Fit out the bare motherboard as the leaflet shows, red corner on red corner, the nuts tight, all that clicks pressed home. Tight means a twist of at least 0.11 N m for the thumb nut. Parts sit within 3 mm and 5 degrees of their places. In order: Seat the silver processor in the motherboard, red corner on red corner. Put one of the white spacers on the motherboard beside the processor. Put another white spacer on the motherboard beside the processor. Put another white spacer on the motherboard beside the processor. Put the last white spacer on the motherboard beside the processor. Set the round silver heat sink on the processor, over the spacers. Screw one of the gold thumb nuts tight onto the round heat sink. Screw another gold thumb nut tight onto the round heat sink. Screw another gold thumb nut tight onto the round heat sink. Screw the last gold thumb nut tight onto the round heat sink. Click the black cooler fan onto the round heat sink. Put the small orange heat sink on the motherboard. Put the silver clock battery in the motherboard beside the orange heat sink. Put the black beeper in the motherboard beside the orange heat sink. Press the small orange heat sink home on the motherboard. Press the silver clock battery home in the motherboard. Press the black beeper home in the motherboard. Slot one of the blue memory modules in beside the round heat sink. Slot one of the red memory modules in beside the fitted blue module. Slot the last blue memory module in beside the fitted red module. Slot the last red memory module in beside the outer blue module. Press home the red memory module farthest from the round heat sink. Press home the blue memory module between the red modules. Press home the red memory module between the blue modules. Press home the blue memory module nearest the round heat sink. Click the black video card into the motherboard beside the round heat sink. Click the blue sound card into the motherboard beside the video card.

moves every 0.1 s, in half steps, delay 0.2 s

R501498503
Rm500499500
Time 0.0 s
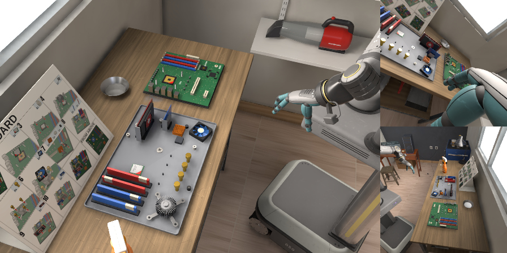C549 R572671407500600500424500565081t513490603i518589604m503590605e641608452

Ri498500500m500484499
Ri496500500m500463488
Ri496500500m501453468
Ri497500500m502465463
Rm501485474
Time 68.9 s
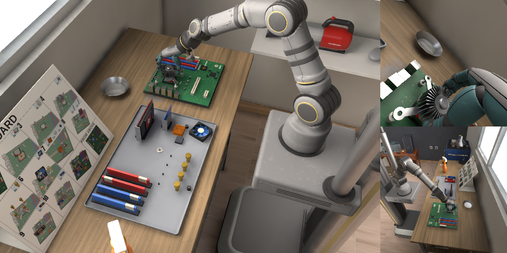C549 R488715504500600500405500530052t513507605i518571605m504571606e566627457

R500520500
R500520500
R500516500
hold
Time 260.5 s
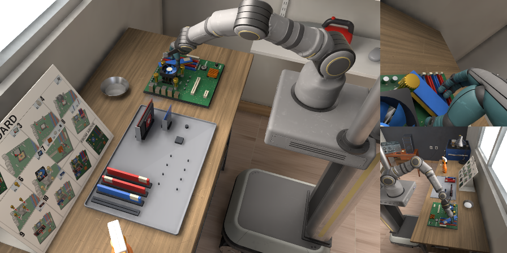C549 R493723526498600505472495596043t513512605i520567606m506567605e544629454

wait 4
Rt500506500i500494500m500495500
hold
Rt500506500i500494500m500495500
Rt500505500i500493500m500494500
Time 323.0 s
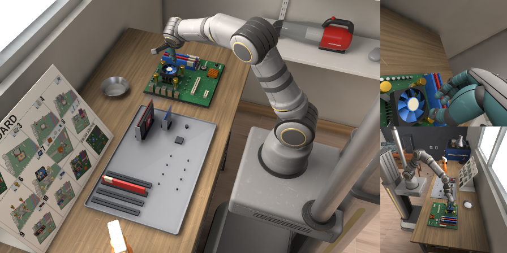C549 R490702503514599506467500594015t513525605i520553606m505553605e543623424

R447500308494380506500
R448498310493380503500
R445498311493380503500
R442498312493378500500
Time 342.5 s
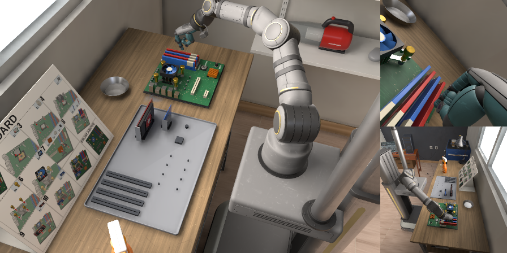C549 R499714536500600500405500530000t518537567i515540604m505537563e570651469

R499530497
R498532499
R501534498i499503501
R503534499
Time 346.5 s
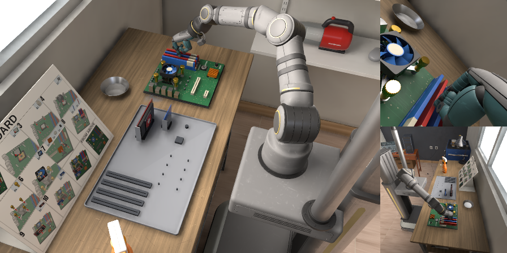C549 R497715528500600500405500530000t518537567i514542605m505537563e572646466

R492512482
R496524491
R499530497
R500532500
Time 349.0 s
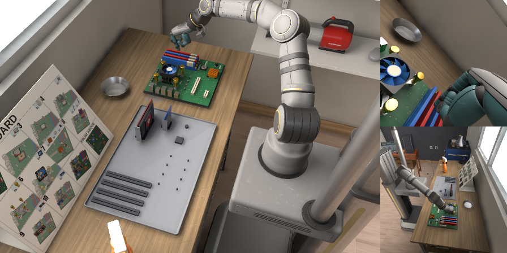C549 R496705524500600500404500529000t518537567i514540605m505537563e573640463

hold
hold
Rt500500502i500503501
Rt499499515i499515503m499501509
Rt497484532i500532503m499510527
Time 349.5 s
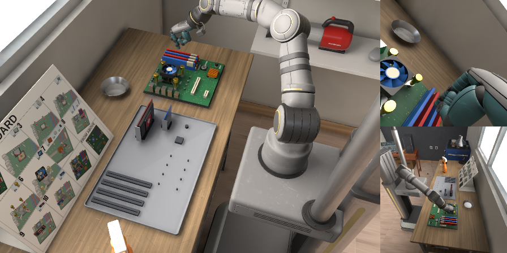C549 R496704524500600500404500529000t518537567i514540605m505537563e573640462

Rt496464533i504539500m499535539
Rt496456520i503533498m501546531
Rt498469506i503523496m501537515
Rt499484499i504512497m501524502
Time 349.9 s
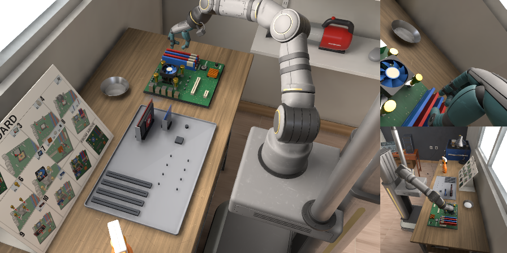C549 R496704524500600500404500529037t514515603i516572608m504556599e573640462

Rt500493498
hold
hold
Rt500499500 B498507500
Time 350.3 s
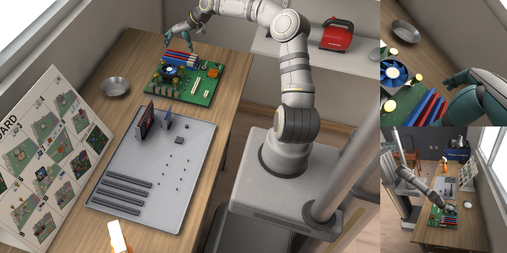C549 R496704524500600500404500529081t513491604i520588605m505588606e573640462

B494519500
B489534500
B486546500
B483555500
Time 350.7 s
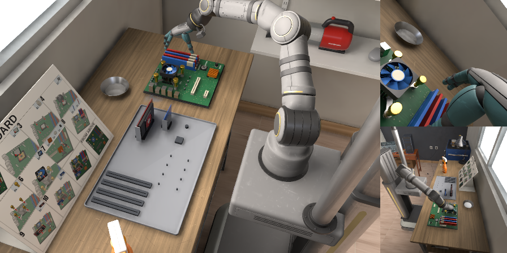C549 R496704520500600499404500529081t513489603i520589604m505590605e573640459

B482559500
B482558500
B483553500
B486544500
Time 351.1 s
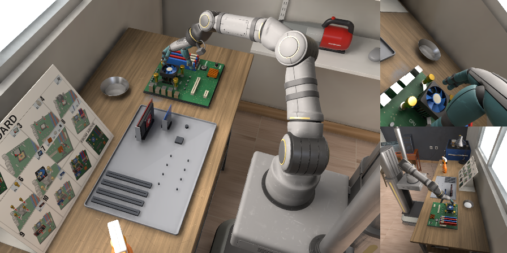C549 R496704496500600500404500529081t513489603i520589604m505590605e572640437

B490531500
B495516500
hold
hold
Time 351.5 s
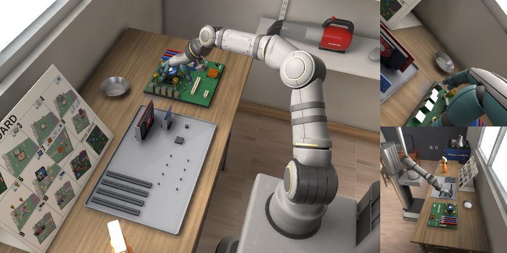C549 R495703478500600500404500529081t513489603i520589604m505590605e572640418

hold
hold
R484498479t500501500i500499500m500499500
R467496457t500506501i500494501m500493500
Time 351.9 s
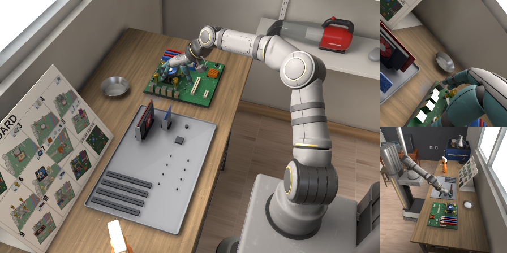C549 R495704479500600500404500530081t513489603i520589604m505590605e572640417

R445494425t500511501i500488501m500488500
R427494400t500515501i500487500m500488500
R414494386t500513500i500489500m500488500
R412498382500502500500t500512500i500489500m500488500
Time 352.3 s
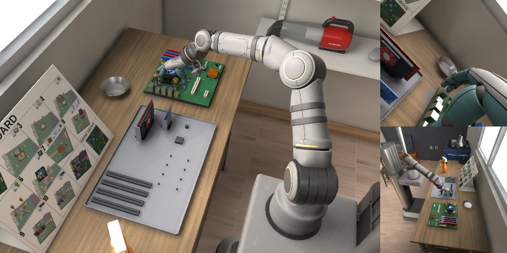C549 R490703472500600500404500529070t513498604i520579606m505580605e571637415

R416502387t500513500i500488500m500488500
R426510398t500512500i500488500m500488500
R440518420t500505500i500499500m500498500
R458524445t501516497i499494499m500493498
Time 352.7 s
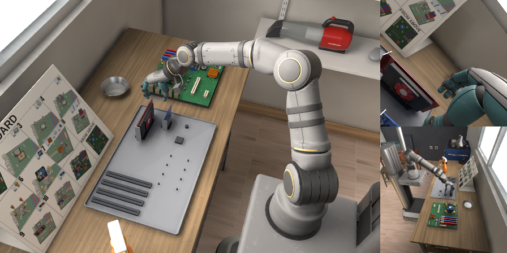C549 R478703455500600500405500530039t513513605i520565605m505566605e565631408

R476520467t500502500i500497500m500496500
Rt500506499i499494499m500495499
Rt501517494i499488497m500490497
Rt499497500i500501500m500500501
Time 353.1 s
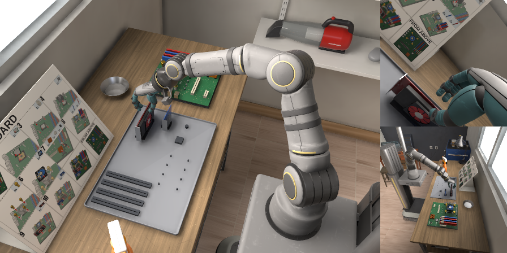C549 R471706446500600500405500530023t513523604i520559605m505559605e560629405

Rt499492502i501504501
Rm500505502
R499502502
R499514502
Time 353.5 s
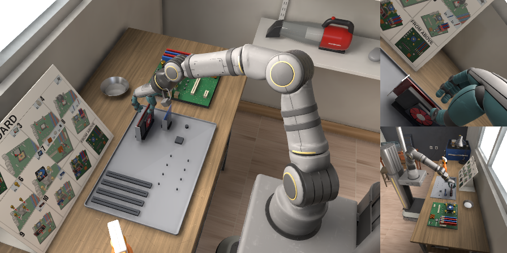C549 R471706445500600500405500530022t513523604i520557605m505557605e559629404

R498528503
R498538503
R499542502
R499536502
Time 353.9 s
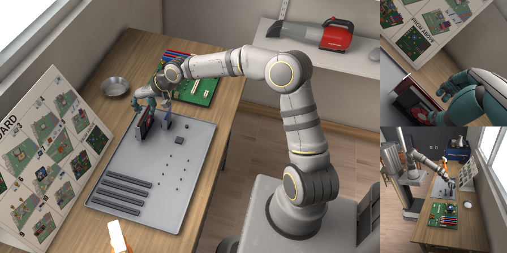C549 R471709446500600500405500530026t512520605i520558605m505559606e559630405

R500528500
hold
R500508500
hold
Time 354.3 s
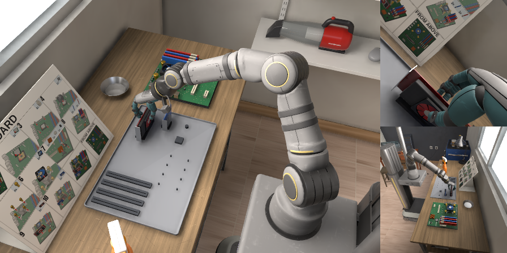C549 R471714446500600500405500530026t512520605i520558605m505559606e558632407

hold
hold
Rt500504500i500498500m500497500
Rt500507500i500496500m500494500
Ri500496500
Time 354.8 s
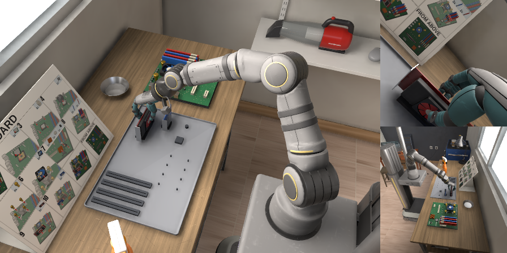C549 R471715446500600500405500530026t512520605i520558605m505558606e557632407

Rt500505500i500496500m500494500
Rt500500499i500496500m500499499
Ri500497500
Rt501507498i499499499m500496498
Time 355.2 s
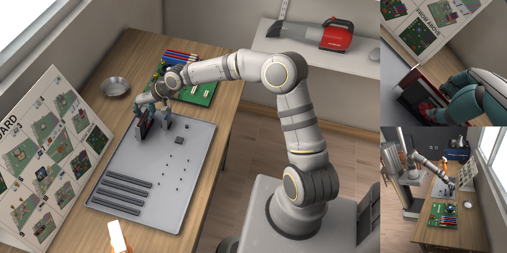C549 R471715446500600500405500530016t512525605i520554605m505553606e557632407

Rt501513497i499497499m500494498
Rt502517496i499495499m500493498
Rt501515496i499494499m500492498
R500498500i499494498m500492497
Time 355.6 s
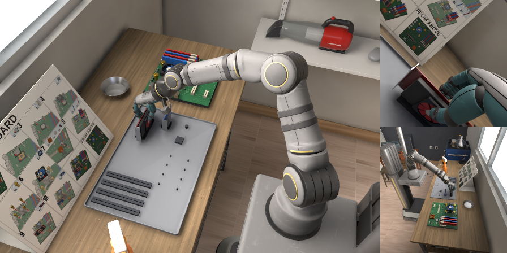C549 R471715446500600500405500530014t513526604i520554605m505553605e557632407

R500486500t501513496
R501470503
R509444512
R521422527
R550416557
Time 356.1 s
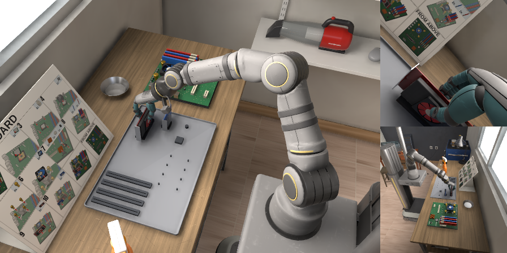C549 R471714446500600500405500530014t513527605i520553605m506553606e558632407

R578422588
R599440615
R612460629e566528542
R616478634
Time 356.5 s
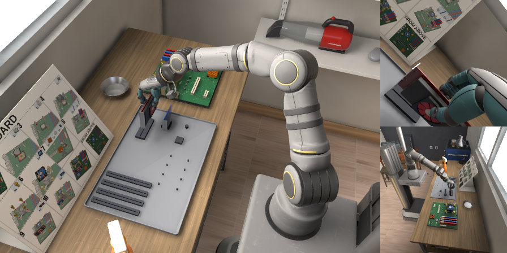C549 R474704451500600500405500530014t513527605i520553605m506553606e563629406

R617492635
R615504631
R607514624
R598530612
